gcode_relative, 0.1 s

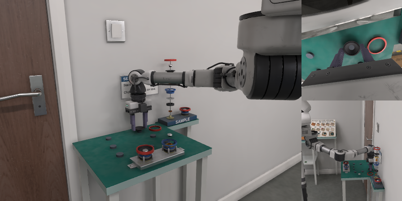R 800 -164 26, 0 -1 -100, -22 -98 1, 50. Base. Camera 121 467 354, 67 -70 -22, -73 -69 -2

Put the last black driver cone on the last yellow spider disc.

G91 G1 X-1.9 Y0.6 Z6.8 A0.0 B0.0 C0.0 S47.6
